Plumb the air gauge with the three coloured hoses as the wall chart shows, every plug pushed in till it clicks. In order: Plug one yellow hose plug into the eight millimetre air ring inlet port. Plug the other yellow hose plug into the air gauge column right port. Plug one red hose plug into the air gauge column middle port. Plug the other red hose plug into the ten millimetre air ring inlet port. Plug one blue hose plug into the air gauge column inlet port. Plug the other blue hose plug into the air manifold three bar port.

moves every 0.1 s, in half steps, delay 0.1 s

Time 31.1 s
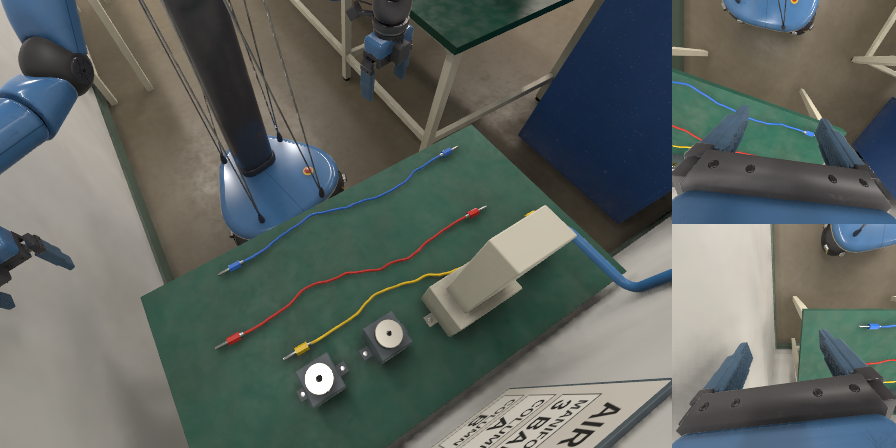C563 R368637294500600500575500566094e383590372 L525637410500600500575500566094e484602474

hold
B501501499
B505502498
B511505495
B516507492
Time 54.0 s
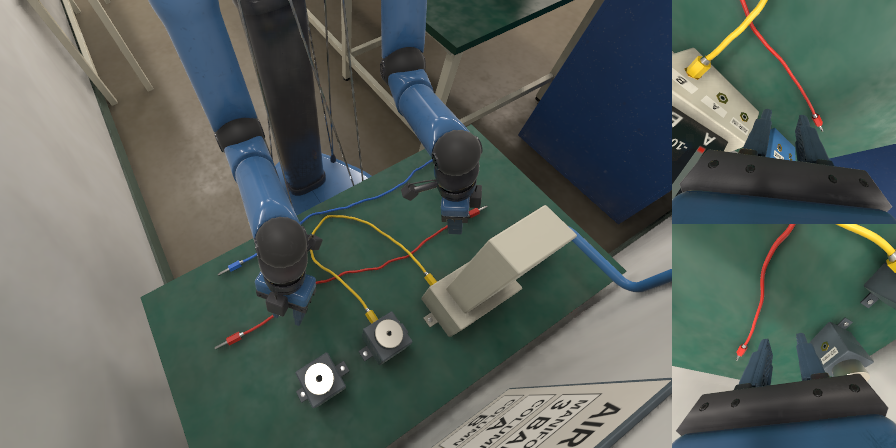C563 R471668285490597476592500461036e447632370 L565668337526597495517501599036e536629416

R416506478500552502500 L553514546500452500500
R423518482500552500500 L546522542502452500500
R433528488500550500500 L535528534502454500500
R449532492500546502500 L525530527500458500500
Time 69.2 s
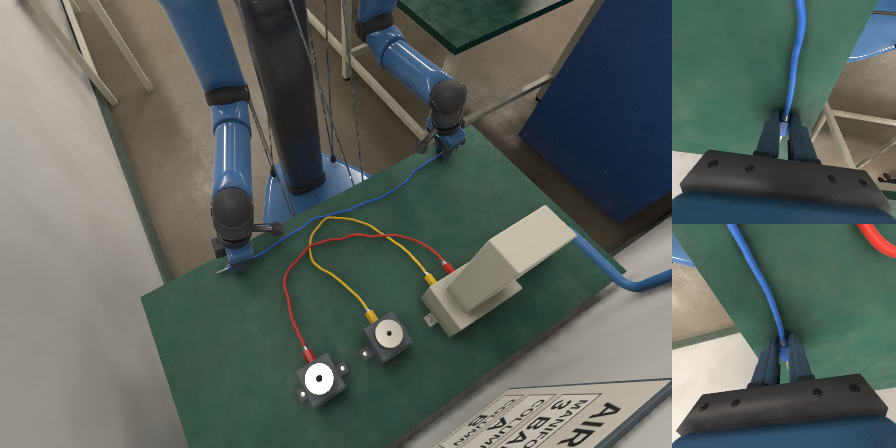C563 R436689320477597489543500410017e435636405 L571689401522597514449500586017e523635465

R504458516500494500500 L495458495500506500500
R516440529500482500500 L495440487500516500500
R533434541500470500500 L497434480500528500500
R565446552500462500500 L509450469500536500500
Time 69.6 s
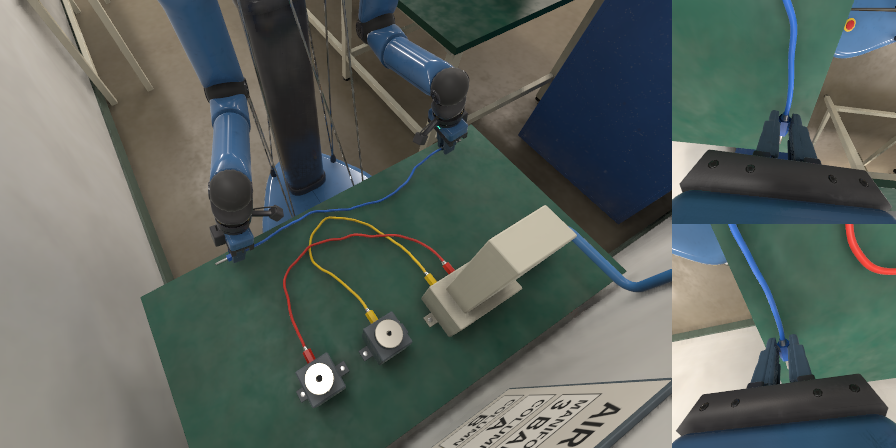C563 R439678324478597486552500415017e434635408 L571679399523597511457500590017e523635464

R591468560502460500500 L521472460500538500500
R606482562502458500500 L528484456500540500500
R610488561502456500500 L532490455500540500500
R609490563502456500500 L530494455500540500500
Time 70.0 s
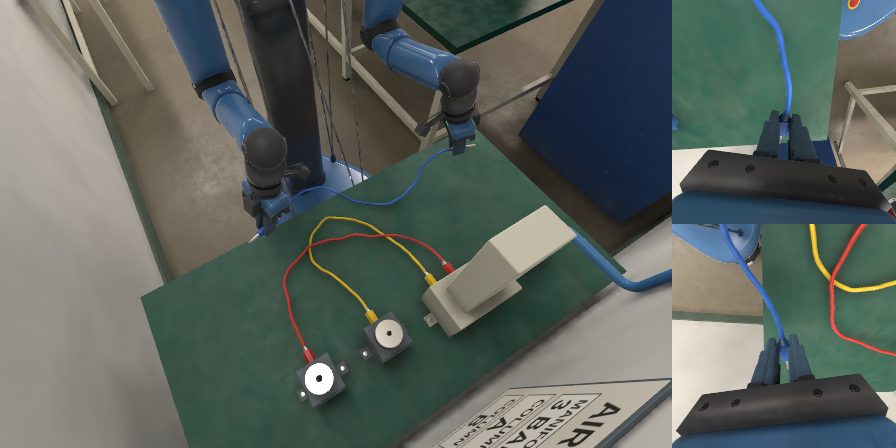C563 R459671337482596480576500435017e426634413 L575672391526597504486500599017e526636459

R611492563501456498500 L528494456498540500500
R613492562501458498500 L528492456498540500500
R614492558501458498500 L528494456500540500500
R619494540502456500500 L527496458500540500500
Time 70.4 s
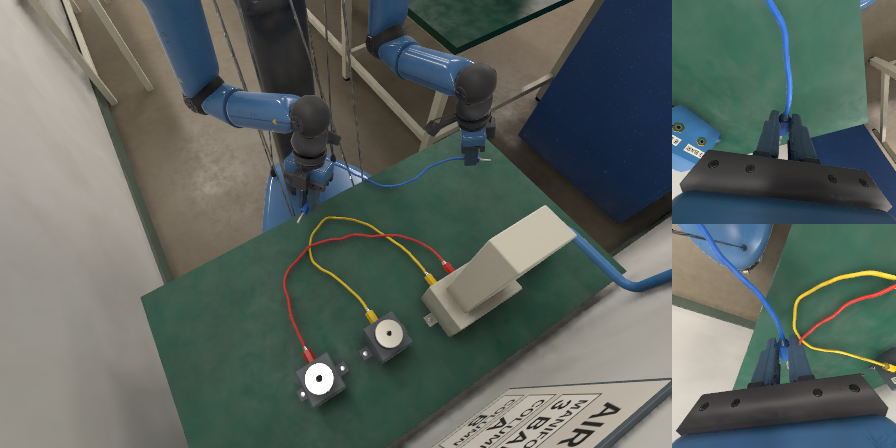C563 R483669351490596475593500462017e422634405 L581671381525597496517500599017e529636451

R627500520502456500500 L525498461500540500500
R629504496502458500500 L520502464500540500500
R627508478501456498500 L515504467500540498500
R627508470501456498500 L513504468498540500500
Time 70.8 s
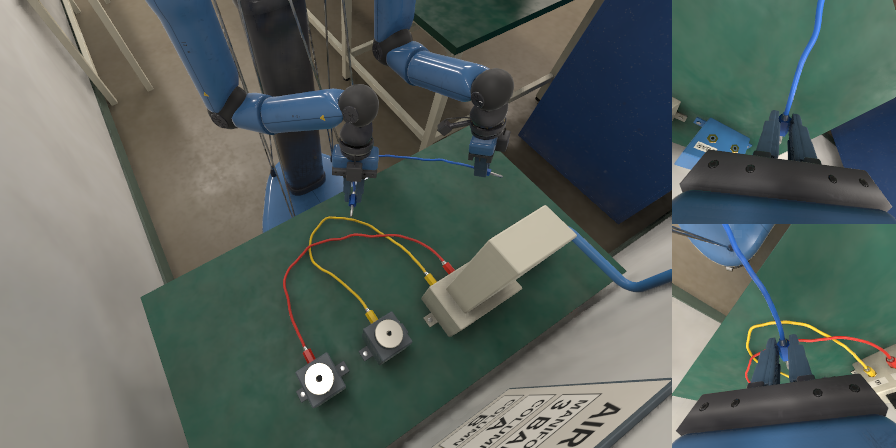C563 R510670353498596474600501494017e437636396 L586671372523597489546500589017e533636445

R627508470501456498500 L513504470498540500500
R627508470500456498500 L513504470500540500500
R626510468500456498500 L513504468500540500500
R626510466500458498500 L516506465500538500500
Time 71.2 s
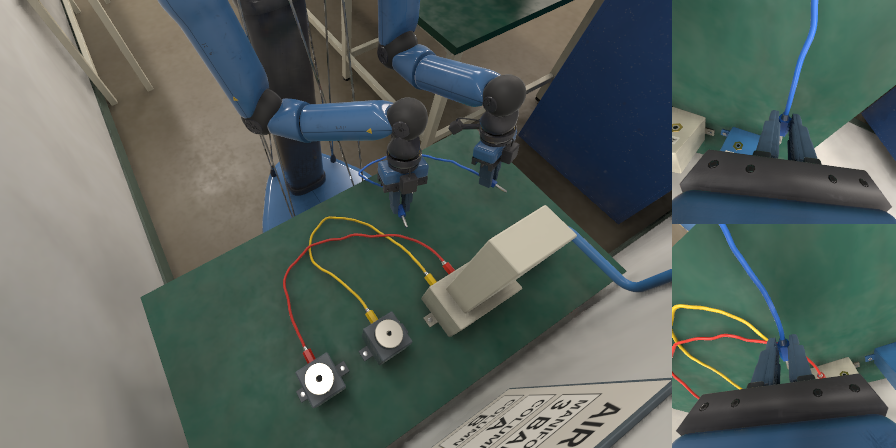C563 R537672346506597475596501527017e457633388 L589672365518597482571500570017e536636441

R618514462500462498500 L520512464500536500500
R596520455500472498500 L524520457500526500500
R572526451500484498500 L525526452500514500500
R545524458 L522522457
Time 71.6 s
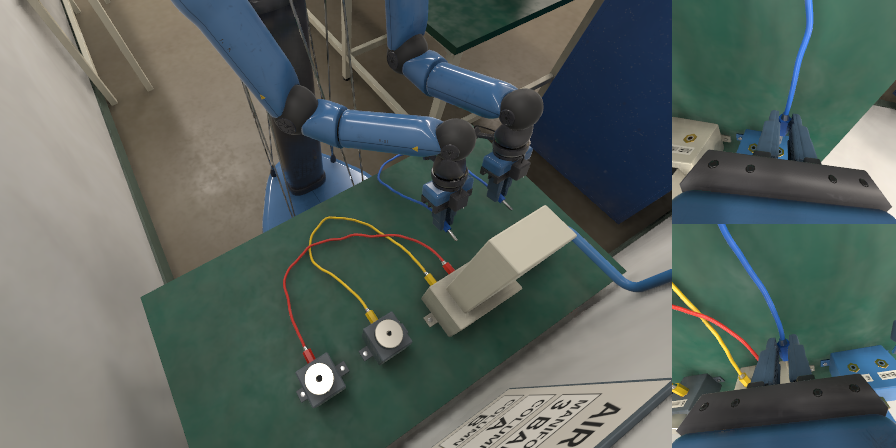C563 R560676338512597477587501550017e477625381 L594676356513597478585500552017e541634435

R525518467500498500500 L517516469
R510510483 L507508486
hold
R500498500500500498500
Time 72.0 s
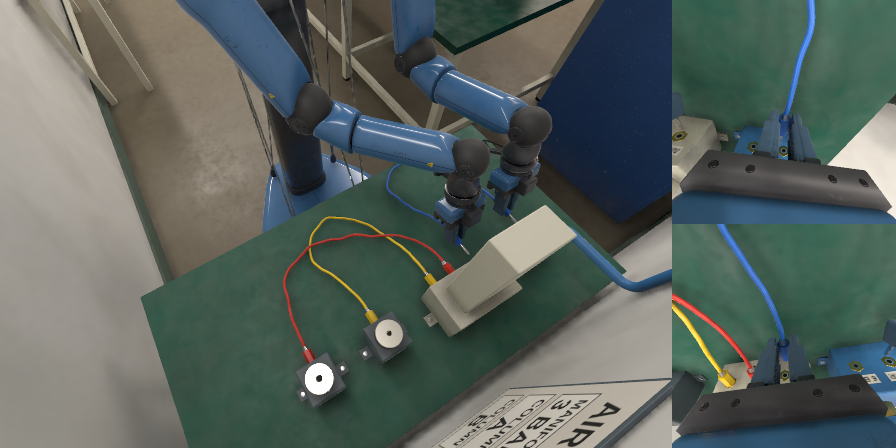C563 R565680332512597478586501551017e484620376 L597679350513597478586500551017e545632429

hold
L500500500
hold
R499498494 L506498499
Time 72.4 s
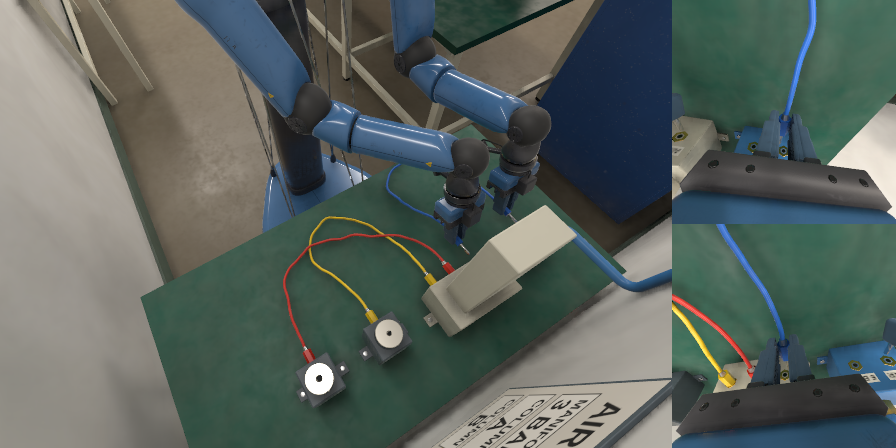C563 R565679332513597478586500551017e484621376 L597679351513597478586500551017e544632429

R495498487 L515498500
R494498483 L518498498
R498500484 L517498494
R504500484 L514498490
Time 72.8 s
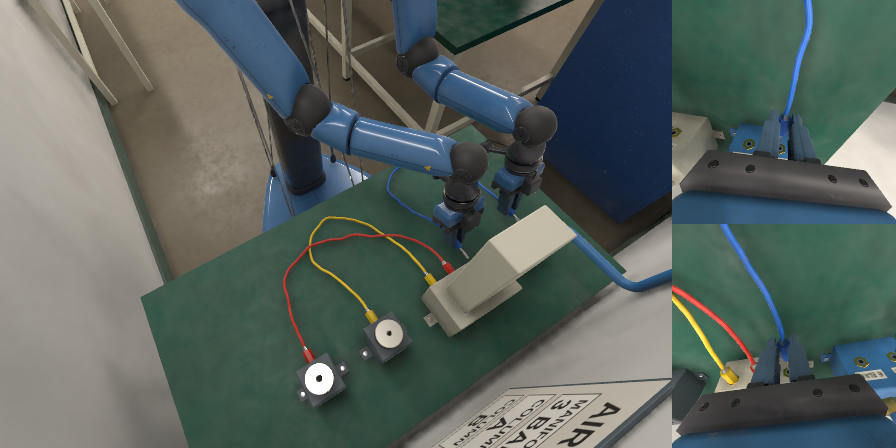C563 R564679329513597478586500551017e483621375 L600679350513597478586500551017e546632428

R507498486 L511500487
R507498486 L509500485
R510498483 L508498483
R509500485 L507498486
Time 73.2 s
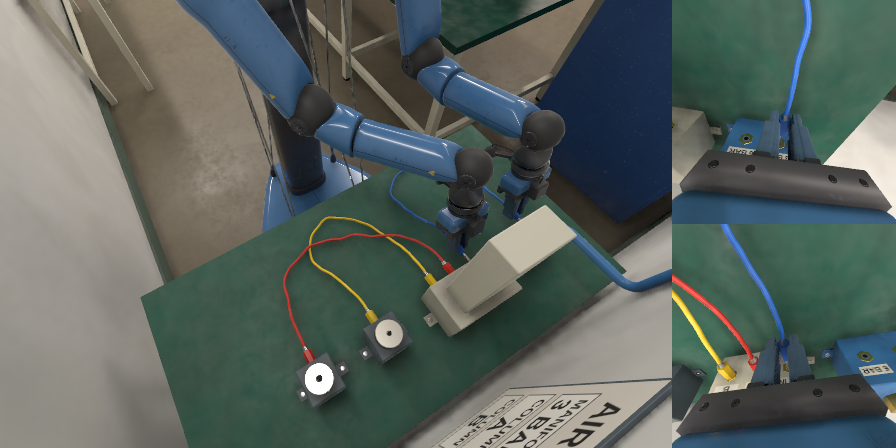C563 R566679326513597478586500551017e485619373 L602679348513597478586500551017e548631425

hold
L501500498
hold
hold
R507498488 L507500488
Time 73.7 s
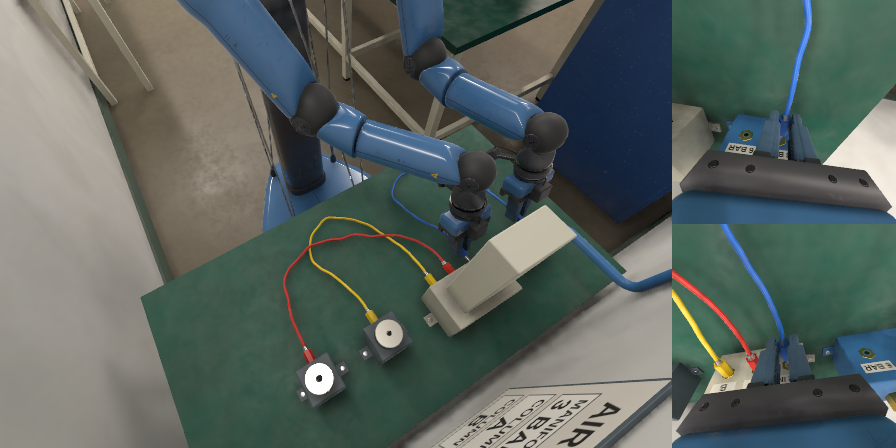C563 R567679324513597478586500551017e487617372 L603679346513597478586500551017e549630423

R515498476 L515500476
R520500466 L521500468
R522500466 L520500466
R524500463 L522500464
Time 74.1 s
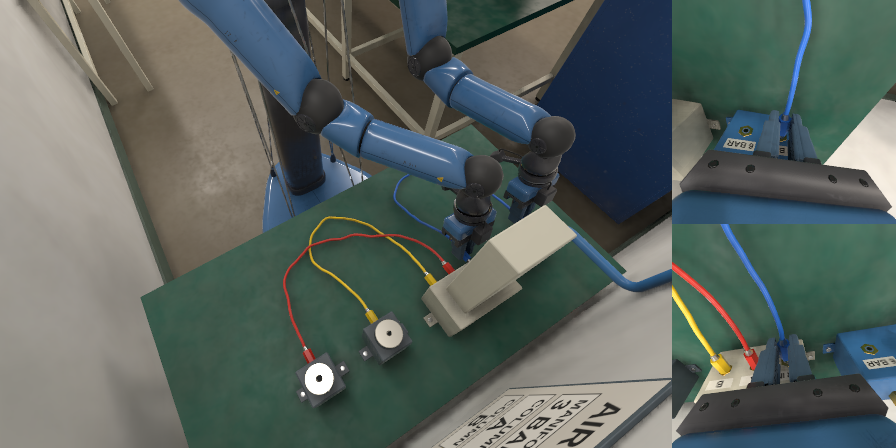C563 R568679322512597479586501551017e490614369 L605679344512597480586500551017e551628420

R522500466 L522500464495500497500
L517500471
hold
hold
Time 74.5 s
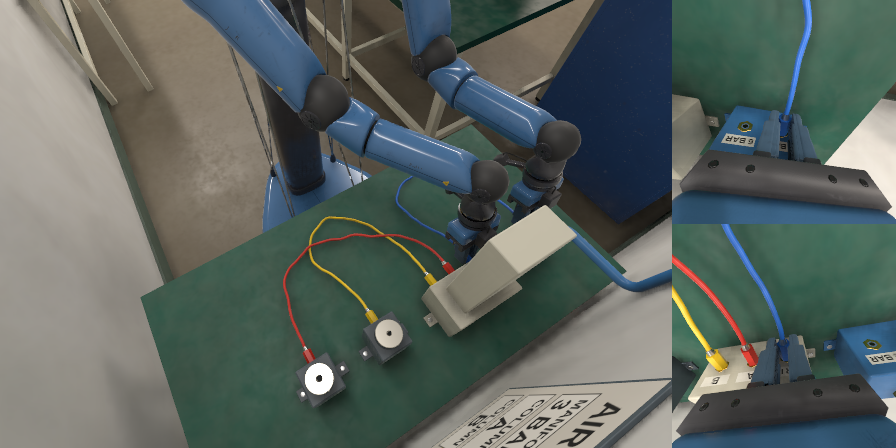C563 R569679320511597480586501551017e493610367 L606679341512597480586500551017e553626417

R511500487 L509500485
R505500497 L503500495
R499498504 L497500503
R494498510 L494498508
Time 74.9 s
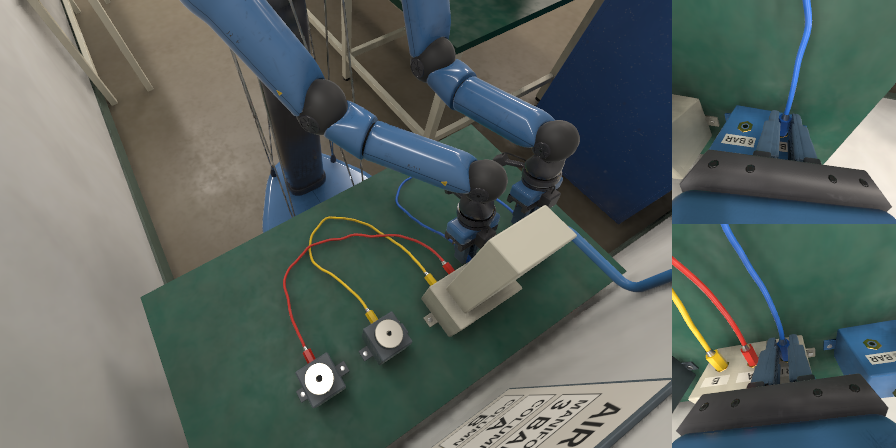C563 R569679320512597479586500551017e491613368 L606679341513597479586500551017e553627418

L494498508
hold
hold
R499498502500500500511 L496498501500502500511
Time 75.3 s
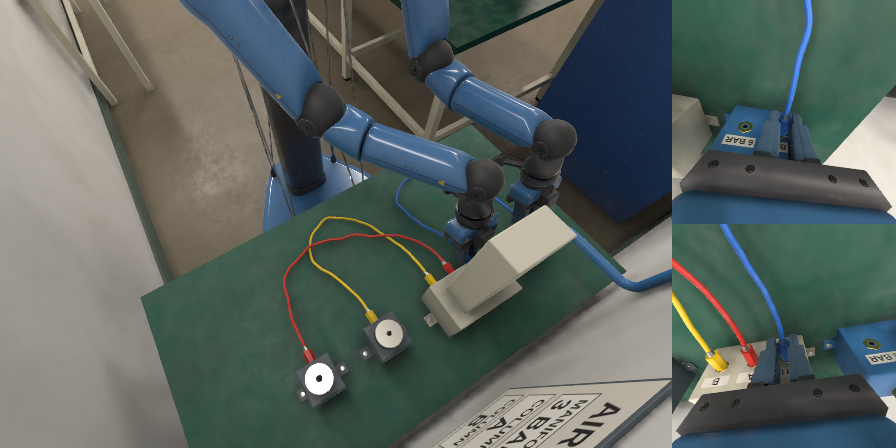C563 R569679320513597478586500551017e490615369 L606679341513597478586500551017e551628420

R500498500 L500498498
R500498500 L500498498
hold
R500500500
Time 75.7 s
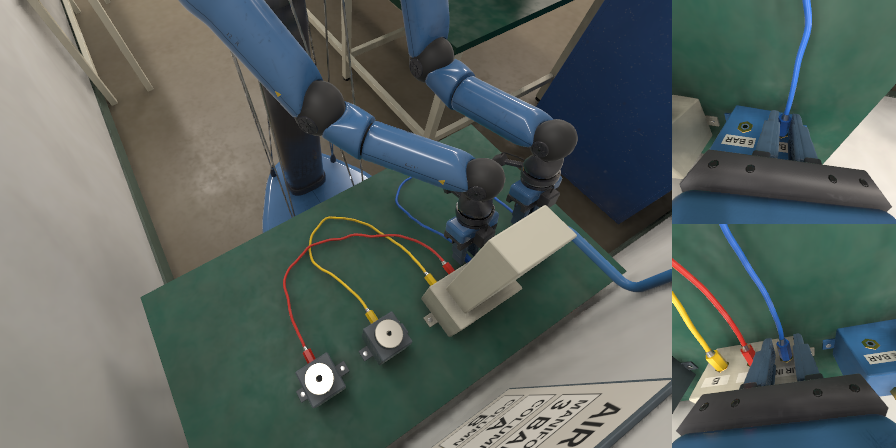C563 R569679320513597478586500551028e490614369 L606679342513597478586500551025e552628419

hold
hold
hold
R497484503500500500512 L497484505500500500516
R494468508 L494468510
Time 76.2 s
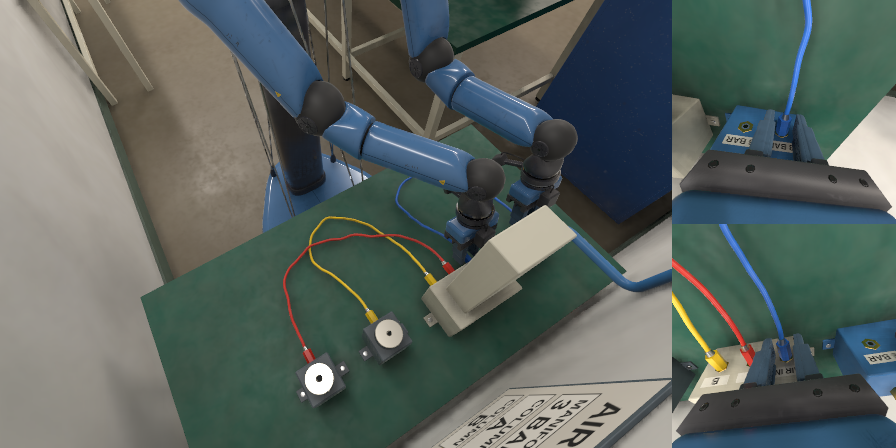C563 R569679320513597478586500551028e490614369 L606679342513597478586500551028e552628420

R486452518 L490452519
R478442528 L485442533
R466440544 L480440550
R453448557 L473446566
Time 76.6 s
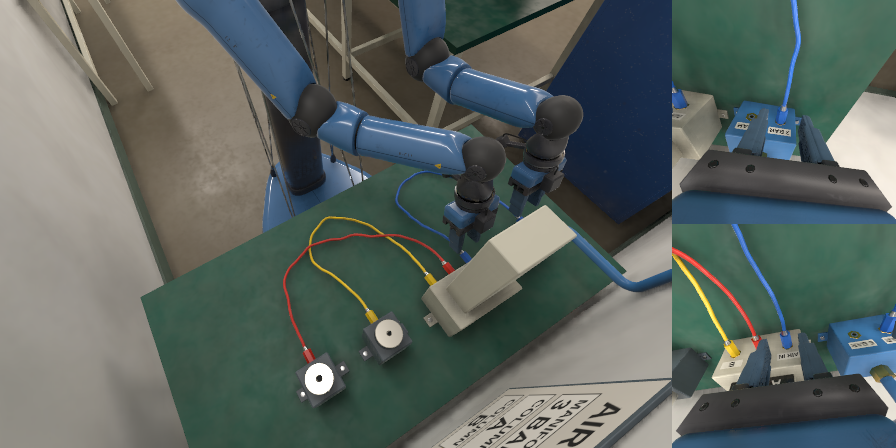C563 R567669324514597478586500551040e487617372 L604669346513597478586500551044e550629422

R451460558 L472458569
R456468548 L476470560
R470478536 L482480544
R479488524 L489486530
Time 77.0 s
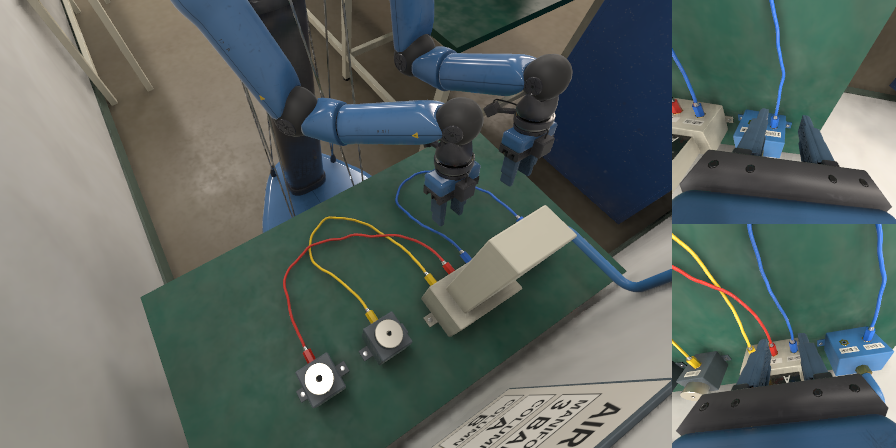C563 R556659336514596477586500551040e478625378 L598659361514596477586500551044e545633431

R491494513 L496494516
R497498505
hold
hold
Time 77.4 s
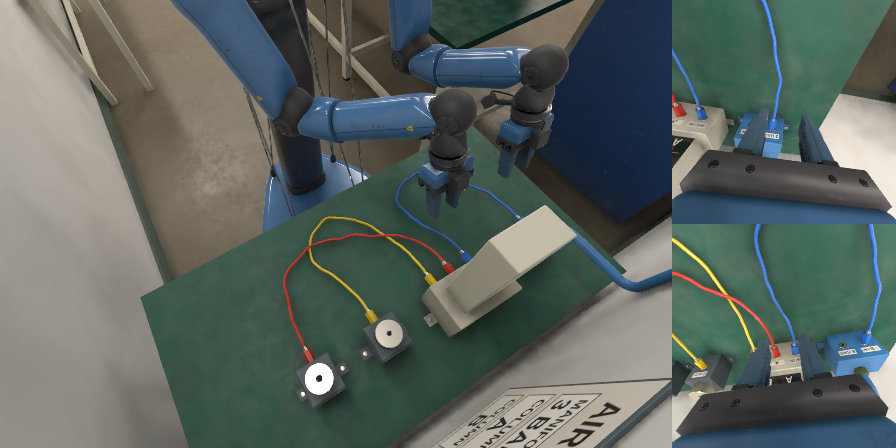C563 R554658339513597478586500551040e476626380 L597658364513597478586500551044e543634434

hold
hold
hold
R500500500
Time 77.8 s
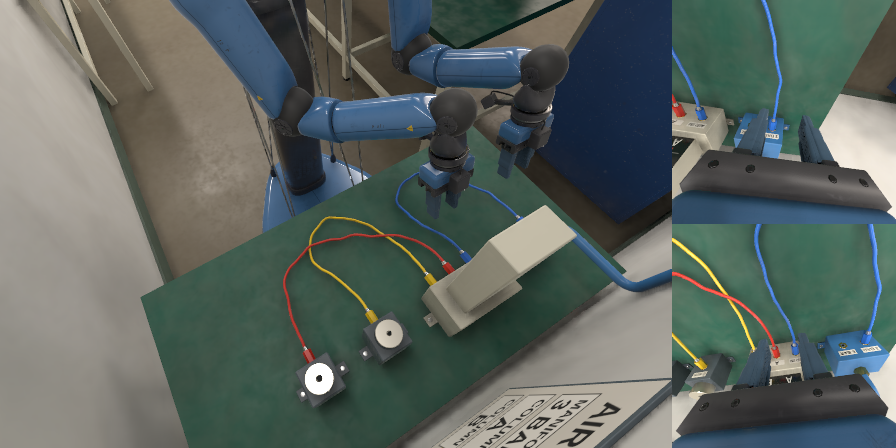C563 R554658339513597478586500551040e476626380 L597658364513597478586500551044e543634434

hold
hold
hold
hold
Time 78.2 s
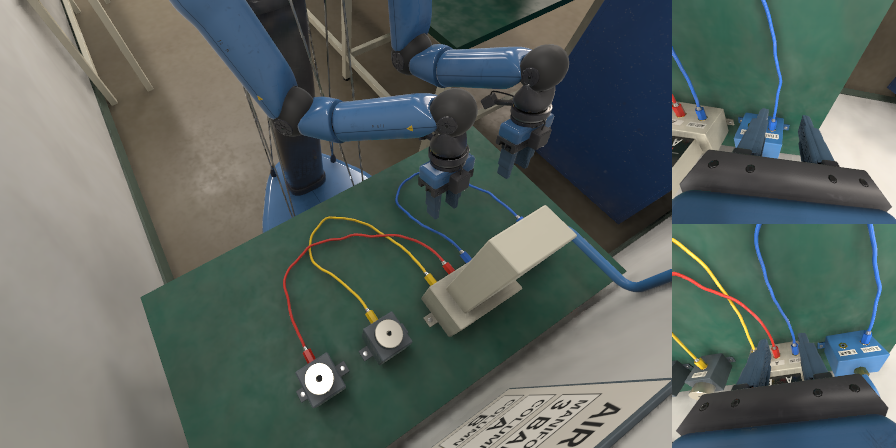C563 R554658339513597478586500551040e476626380 L597658364513597478586500551044e543634434

done
